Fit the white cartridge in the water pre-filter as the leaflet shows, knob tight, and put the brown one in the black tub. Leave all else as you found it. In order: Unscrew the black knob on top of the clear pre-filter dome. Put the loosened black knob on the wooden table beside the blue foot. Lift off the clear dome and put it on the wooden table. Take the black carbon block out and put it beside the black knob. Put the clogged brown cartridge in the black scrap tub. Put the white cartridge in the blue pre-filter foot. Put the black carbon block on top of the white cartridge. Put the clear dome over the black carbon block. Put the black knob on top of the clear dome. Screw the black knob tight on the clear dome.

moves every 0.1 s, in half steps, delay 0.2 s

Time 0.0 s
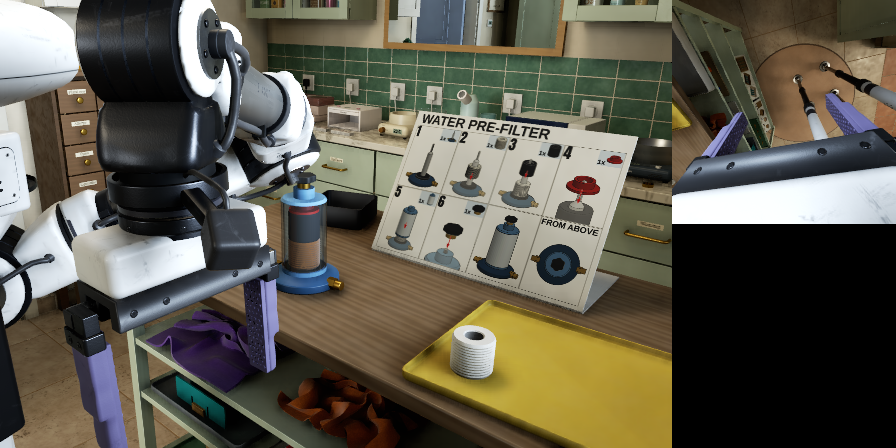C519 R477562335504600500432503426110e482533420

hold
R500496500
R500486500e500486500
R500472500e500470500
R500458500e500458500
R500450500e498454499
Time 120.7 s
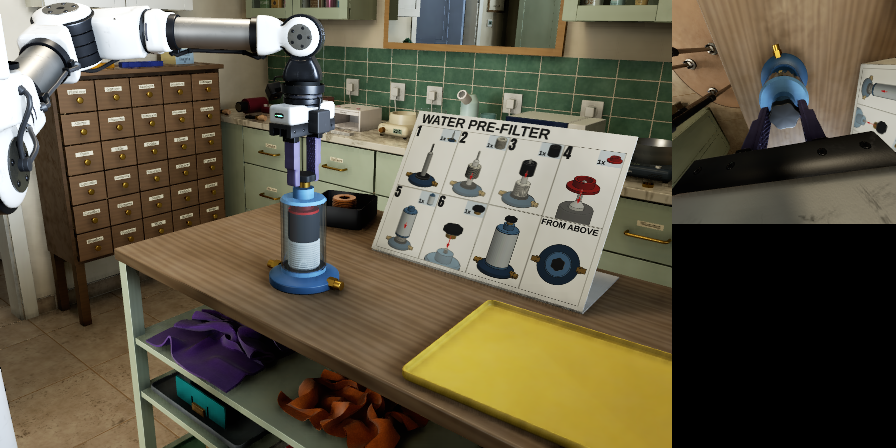C519 R488564491500600500562500579037e397507490

R500500500500500500490
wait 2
R500502500500546500500
R500502500500590500500
R500504500500608500500
R498504499500608500500
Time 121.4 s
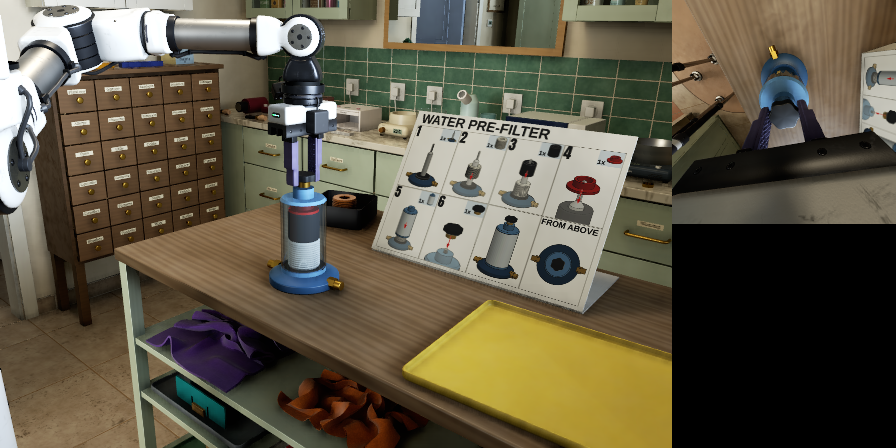C519 R488564491500600500577500563037e397508490

R498504499500608500500
R498504499500610500500
R498504499500610500500e501532508
R498504499500608500500
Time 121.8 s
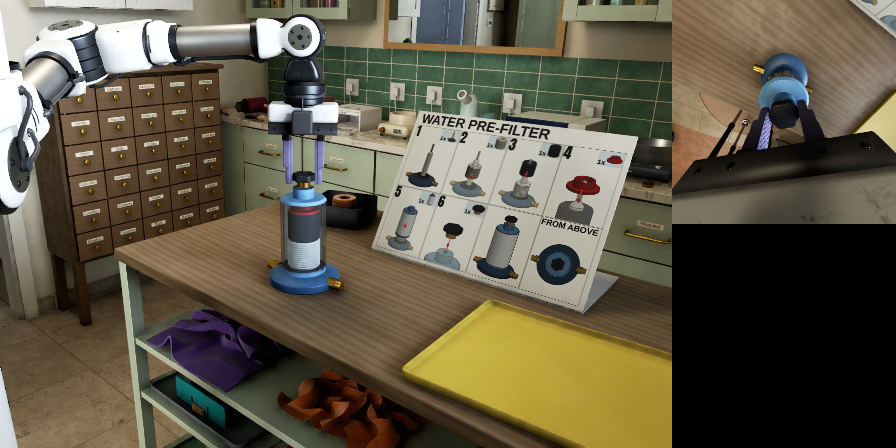C519 R488564491500600500599500489037e398513492

R497504497500608500500
R496504499499610502500
R496504499499610502500
R496504499499608502500e499508502
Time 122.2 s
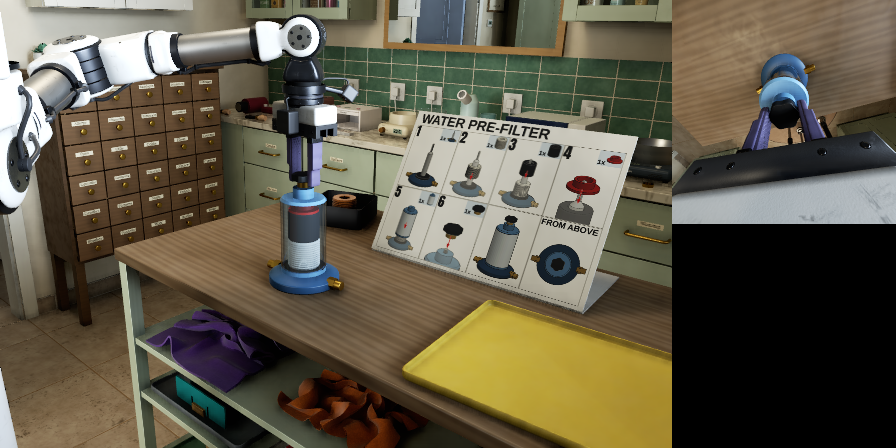C519 R488564491500600501561500420037e398519493

R496504499499608502500e496496499
R494504501499608502500
R494504501499610502500
R496504502499610502500e497500500
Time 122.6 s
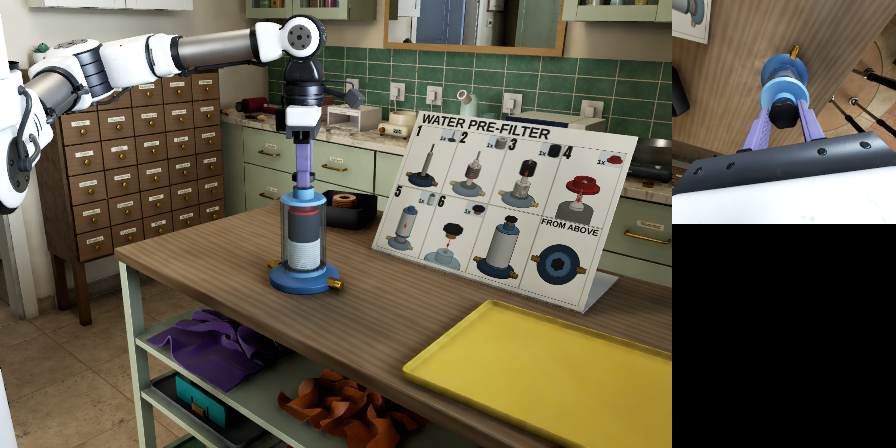C519 R488564491501600500485500401037e399520494

R496504502499608502500e497486497
R496504502500608500500
R495504503500608500500
R496504505502608501500
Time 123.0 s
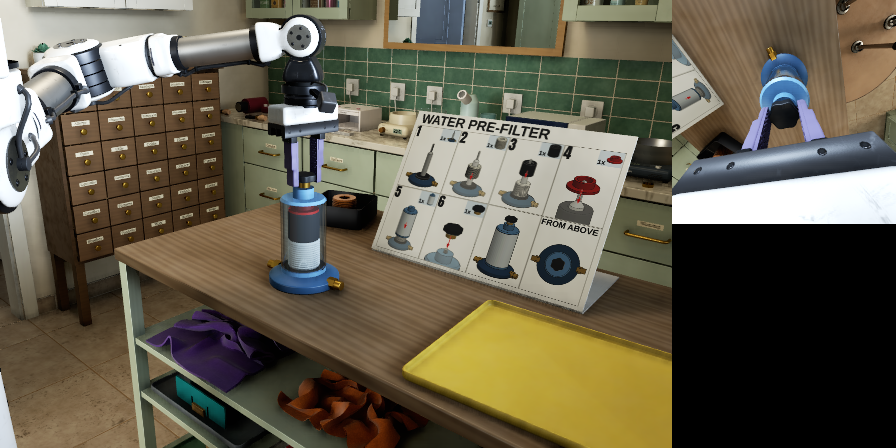C519 R488564491501600500418501443037e399520494

R497504503502608501500e497488497
R497504503500608500500
R497504503500608500500
R499504504500610500500e502508501
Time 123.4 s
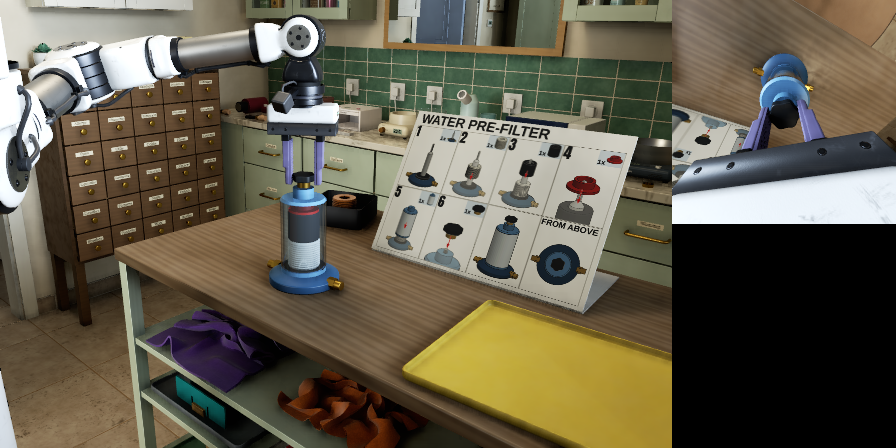C519 R488564490500600500402500519037e399521494

R499504504500610500500e497486497
R499504504500602500519
R500504503500564500500
R500504503500524500500
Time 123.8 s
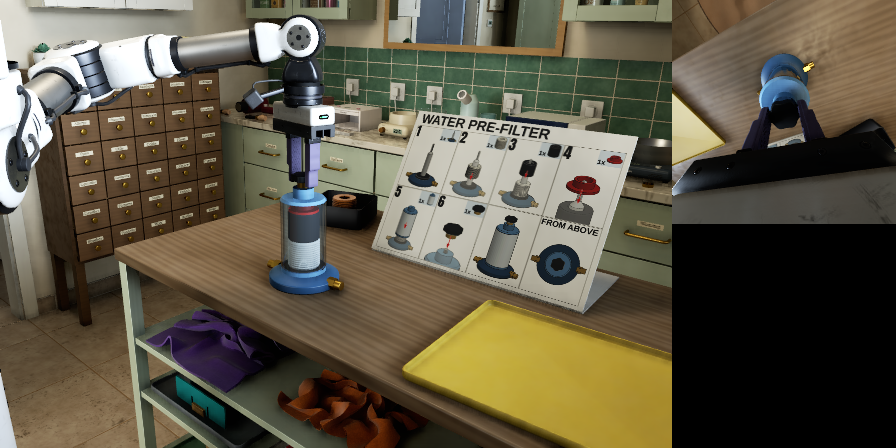C519 R488564491500600500446500584037e399520494

hold
hold
hold
hold
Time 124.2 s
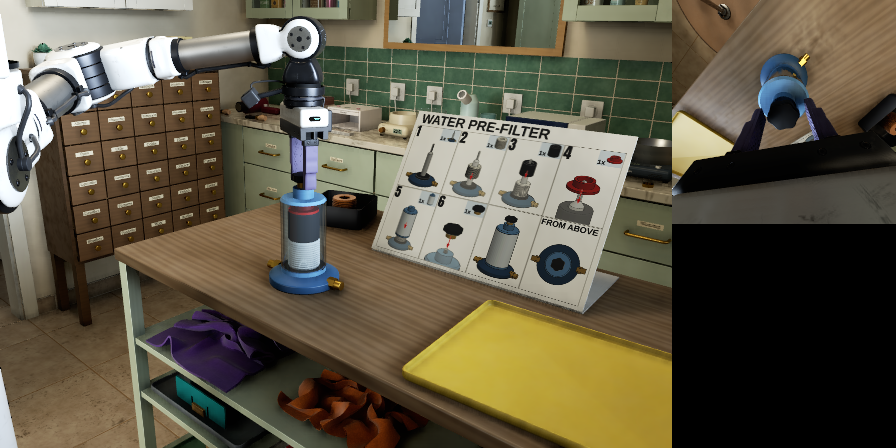C519 R488565491500600500463500593056e399521494

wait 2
R500500500500456500500
R500500500500410500500
R500500500502392501500
R500500500500392500500
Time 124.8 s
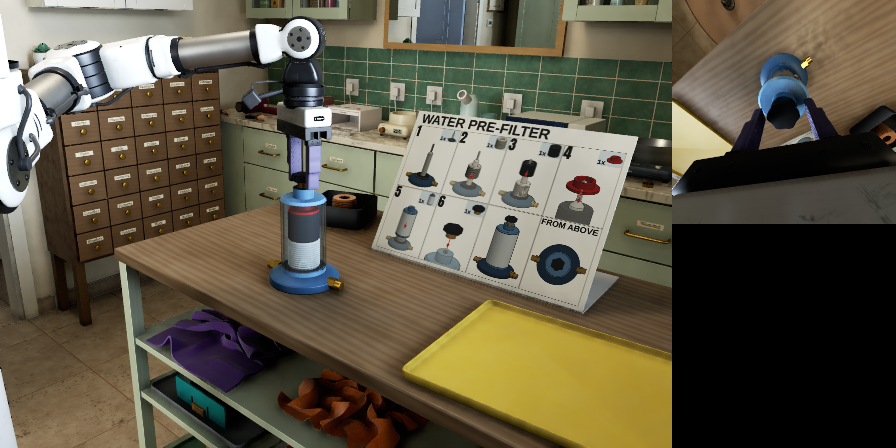C519 R488564491500600500444500583056e398520494

R500498500500392500500
R500500500500392500500
R500500500500392500500
R500500500500392500500
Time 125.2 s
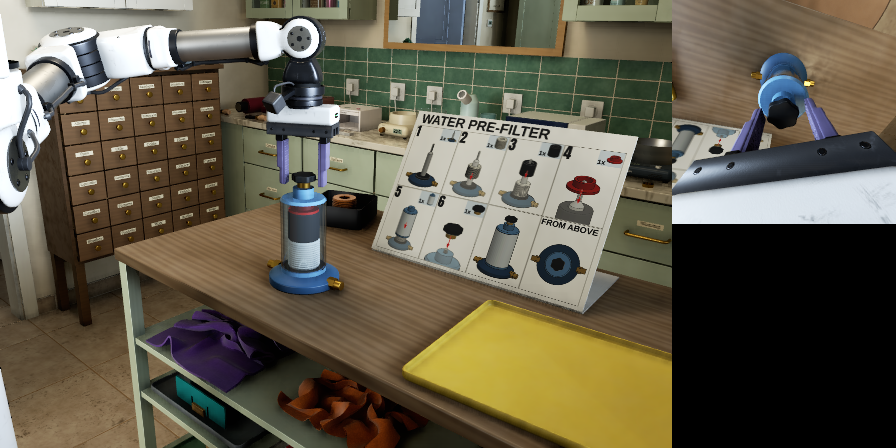C519 R488564491500600500401500517056e398516493

R500500500500392500500
R500498500500392500500
R500498500500392500500e498488496
R500500500500392500500e498498499
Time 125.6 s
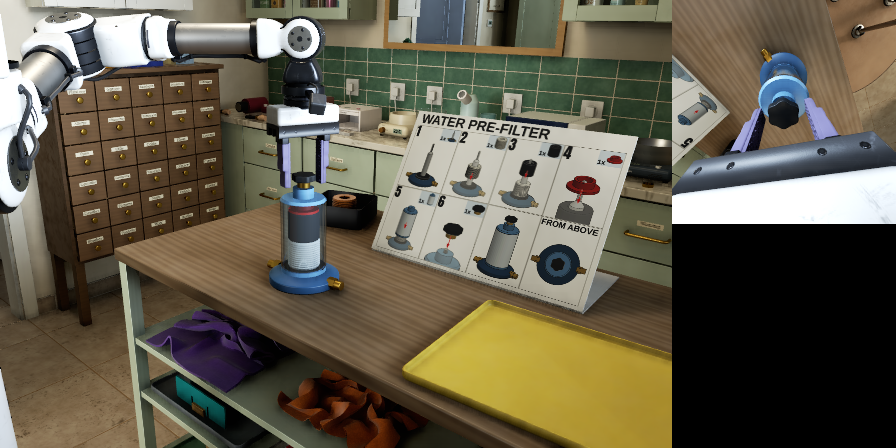C519 R488564491500600500420500441056e397510491

R500500500500392500500
R500500500500392500500e501496498
R500498500502392501500e500500500
R500500500500392500500e500500500
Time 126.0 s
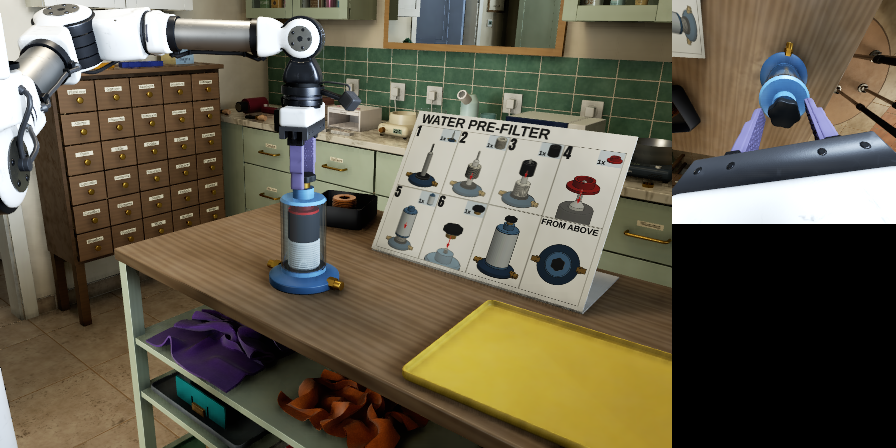C519 R488564491500600500487500401056e397507490

R500500500500392500500e499506502
R500500500500390500500
R500500500502390501500e500500500
R500500500502392501500e500506503
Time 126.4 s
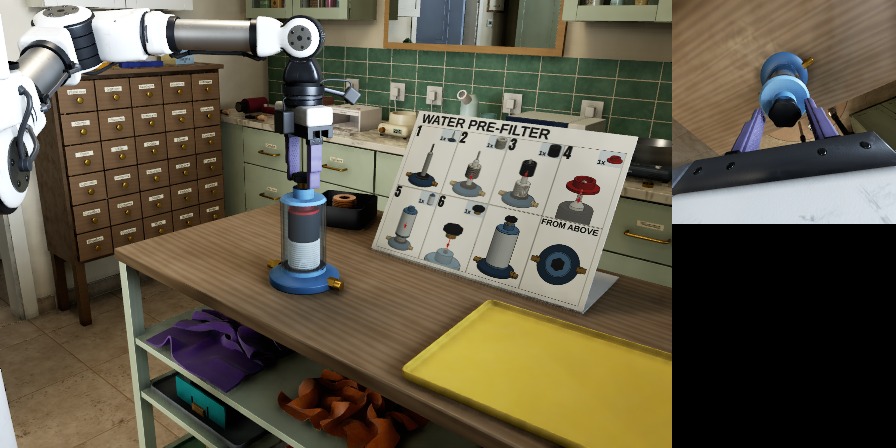C519 R488564491500600500562500422056e397508490

R500502500500392500500
R500500500500392500500e499504502
R500498500500392500500e499506502
R500500500500392500500e500500500
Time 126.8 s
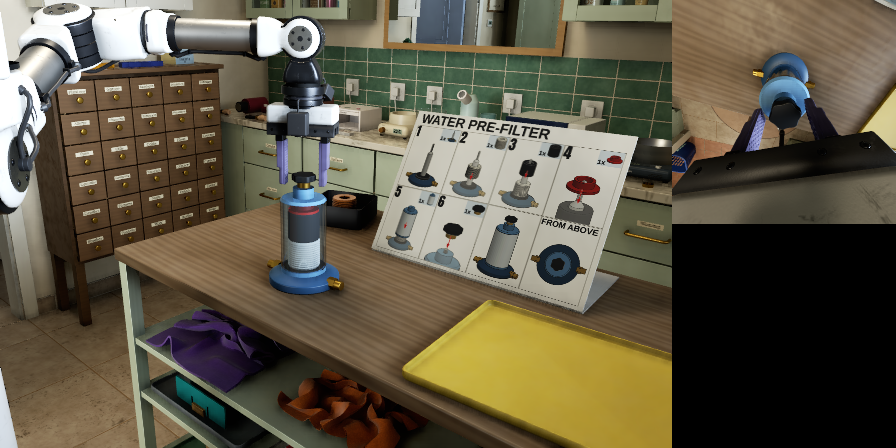C519 R488564491500600500600500492056e397507490

R500500500500392500500e499504502
R500500500500400500460
R500500500500436500460
R500498500502476501460
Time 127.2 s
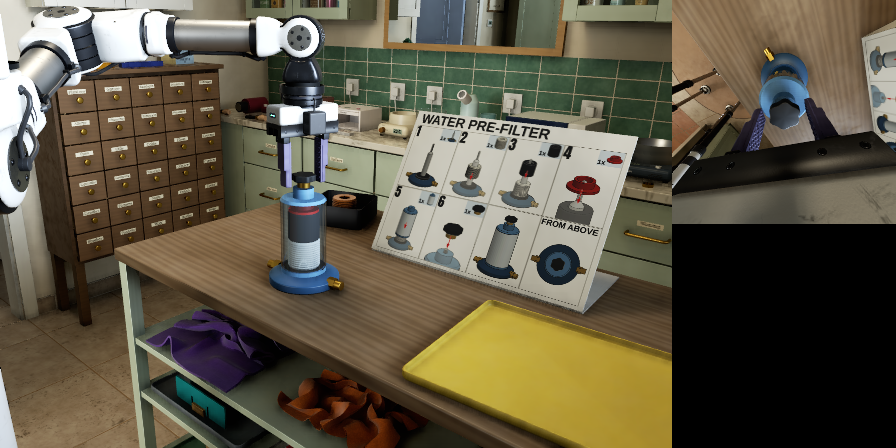C519 R488564491500600500576500565056e397508490

R500500500500496500500
hold
R500500500500500500460
R500500500500500500490
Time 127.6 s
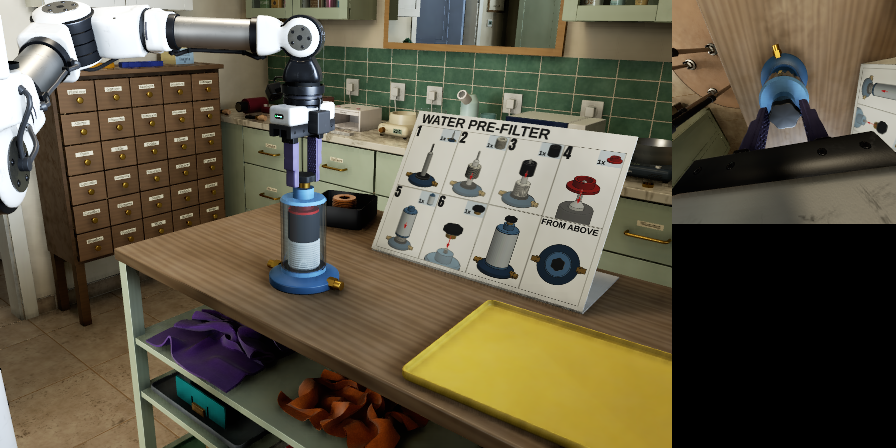C519 R488564491500600500562500579038e397506490

R500500500500500500490
R500500500500500500490
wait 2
R500502500500544500500
R500502500500588500500e501532511
R500502500500604500500
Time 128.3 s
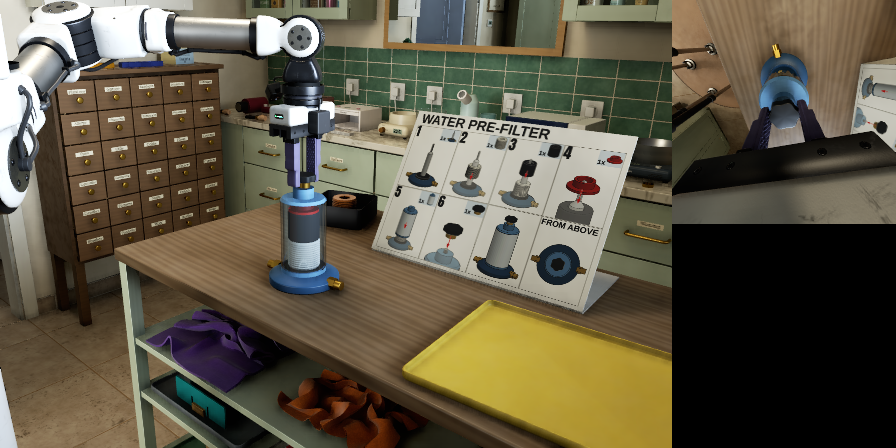C519 R488564491500600500562500579037e397506490

R498504499500606500500
R498504499500606500500
R498504499500606500500
R498504499500608500500
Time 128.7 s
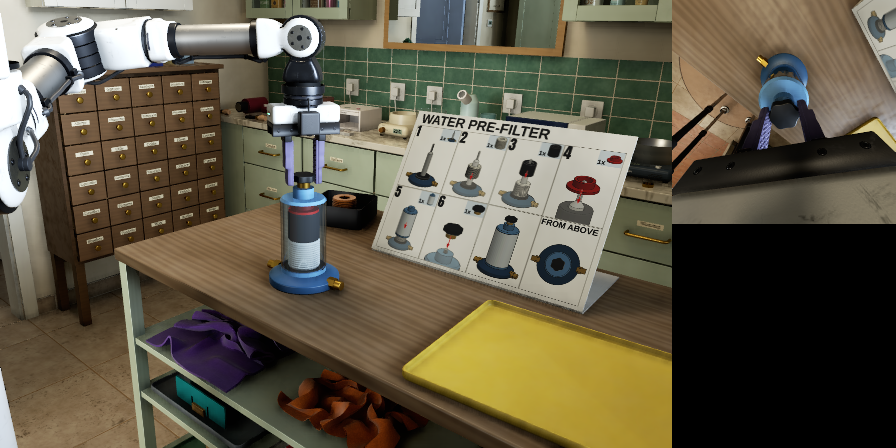C519 R488564491500600500598500520037e397512492

R498504499500608500500
R497504497500606500500e502530507
R496504499500606500500
R496504499499606502500
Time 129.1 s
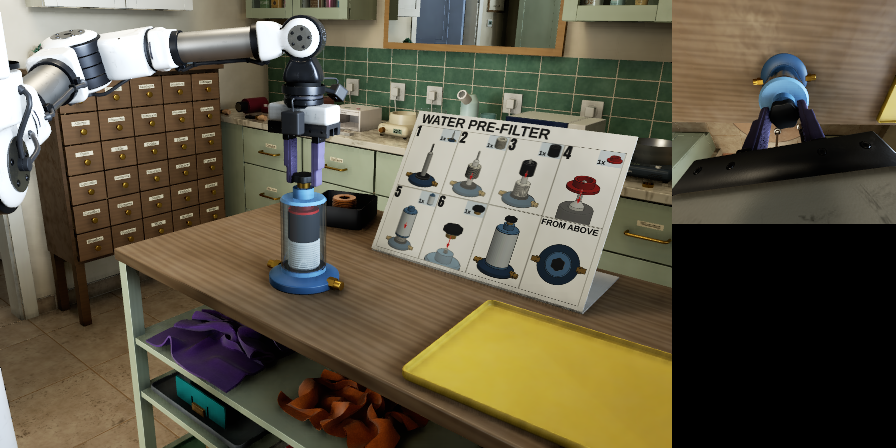C519 R488564491500600500583500445037e398517493

R496504499499606502500
R496504499499606502500e497490497
R494504501499608502500
R496504502500606500500
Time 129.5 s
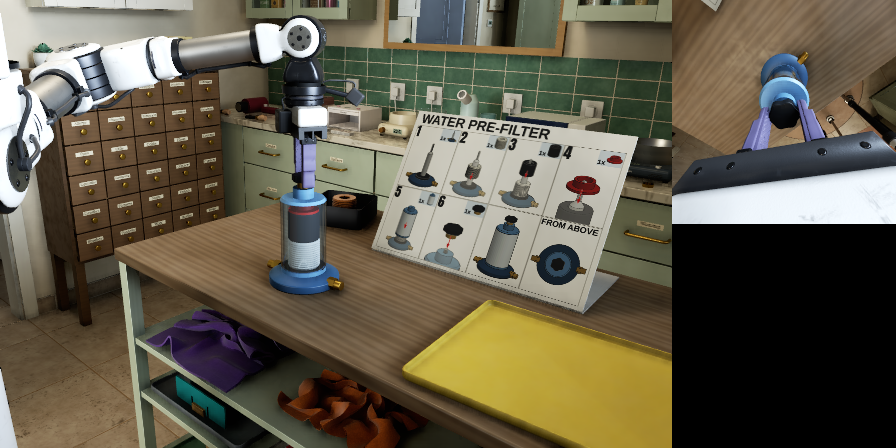C519 R488564491500600500520500402037e399522494

R496504502500606500500
R496504502500606500500e498492499
R496504502502606501500
R496504502502606501500
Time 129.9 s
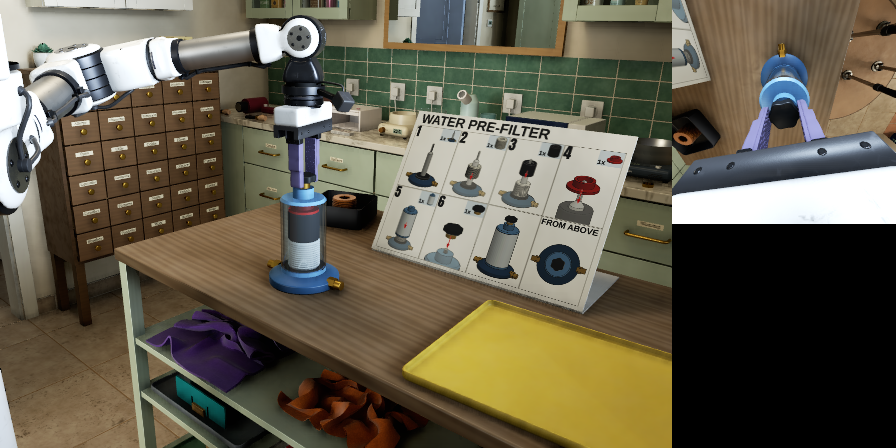C519 R488564491501600500445500417037e399522494

R497506503502606501500
R497506503500606500500e498494499
R497506503500604500500e495482496
R497508503500586500500
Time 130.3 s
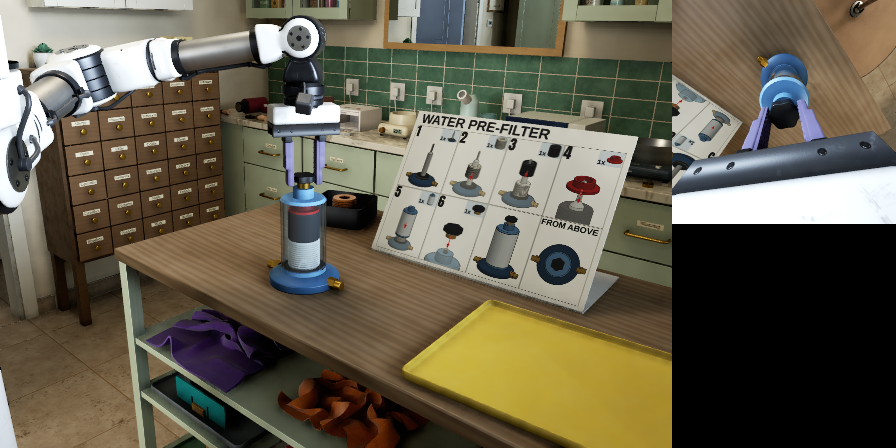C519 R488564491500600500402500480037e399523494

R497508503500568500500
R499508504500560500500
R499510504500558500500
R499510504500558500500
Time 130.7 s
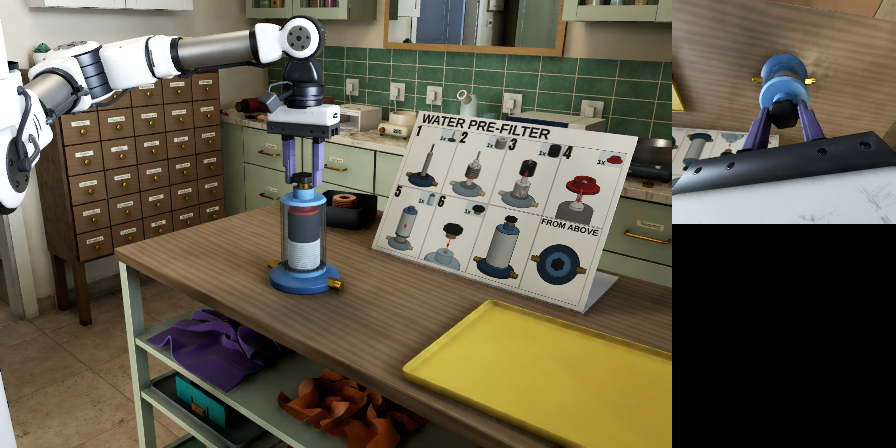C519 R488564491500600500409500542037e399521494

R500510503500556500500
R499510502500538500500
hold
hold
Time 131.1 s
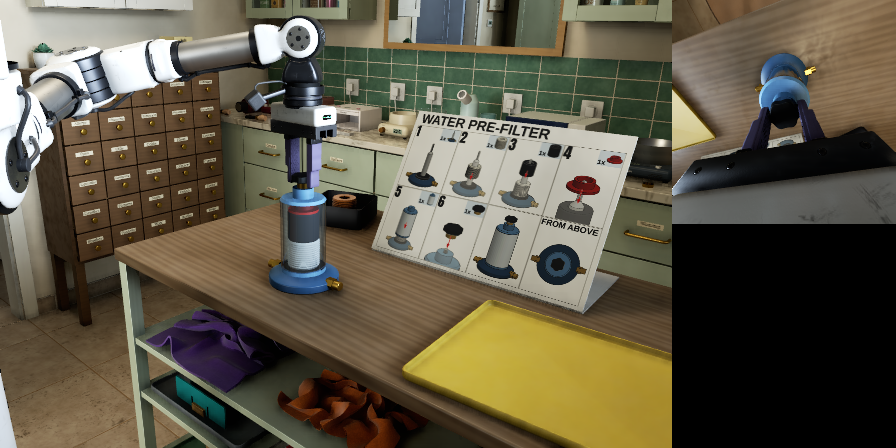C519 R488564491500600500433500574037e399523494

R500508500500506500538
R500506500
hold
hold
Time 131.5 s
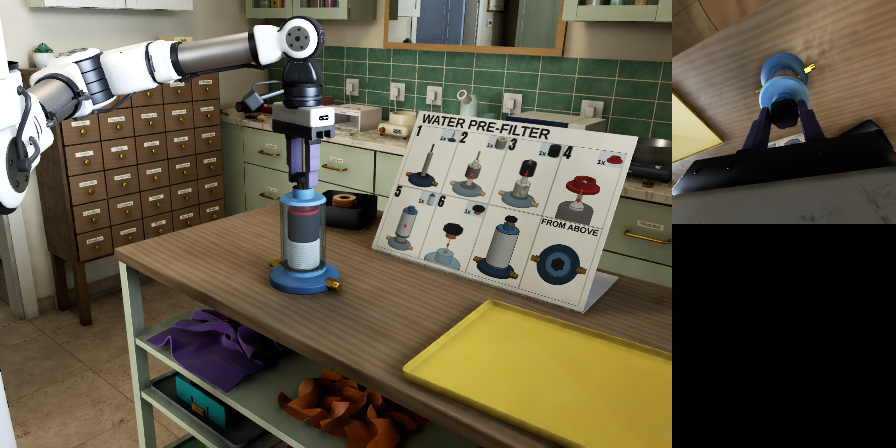C519 R488564491501600500437500578037e399523494

hold
hold
hold
hold
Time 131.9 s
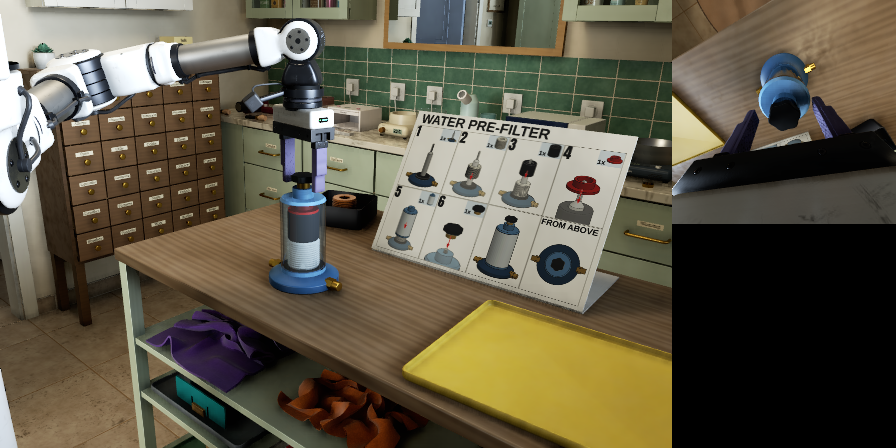C519 R488565491500600500439500579075e399524494

R500478500500500500535e499468494
R500454500e499444489
R495438496e497444487
R491432492e499458489
R484430485
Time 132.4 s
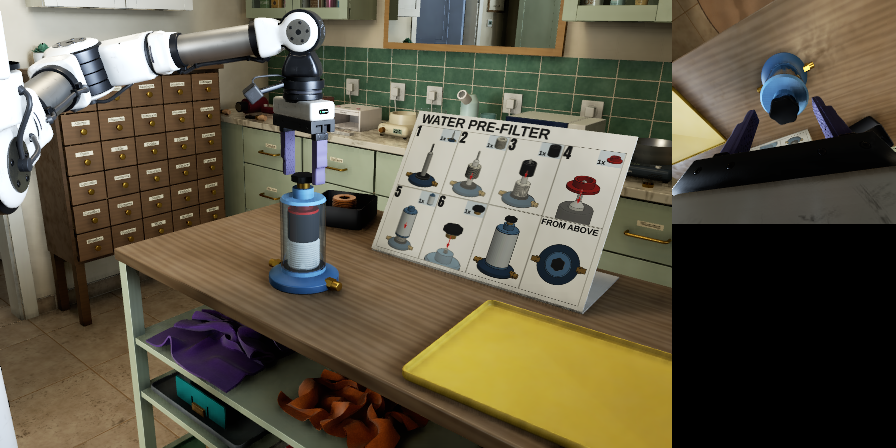C519 R488560491500600500439500579082e398518493

R479432478
R479444478
R484462485
R491482492
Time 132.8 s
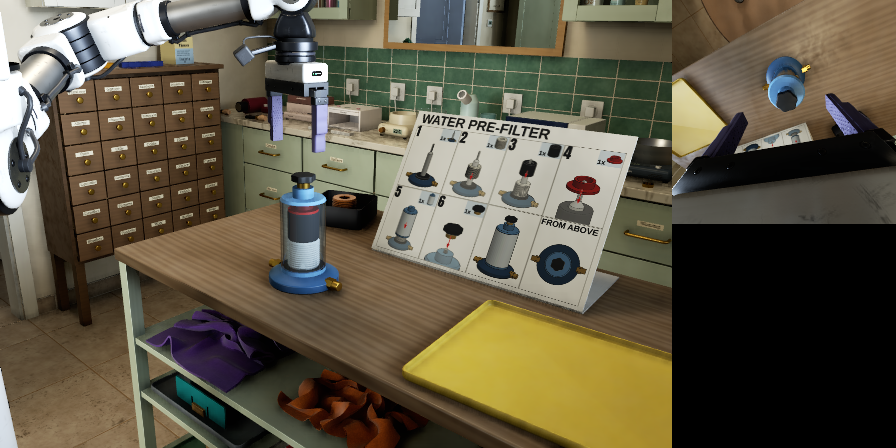C519 R485546488501600500439500579110e396510491

hold
hold
hold
hold
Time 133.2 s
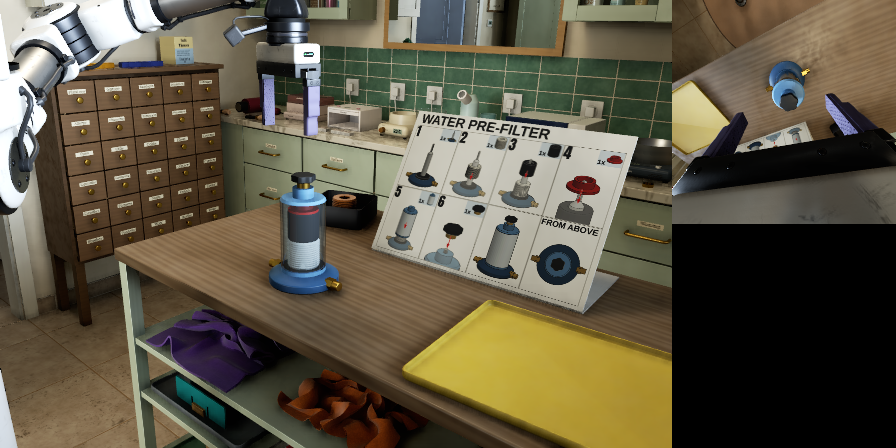C519 R482540486501600500439500579110e395507490

hold
hold
hold
hold
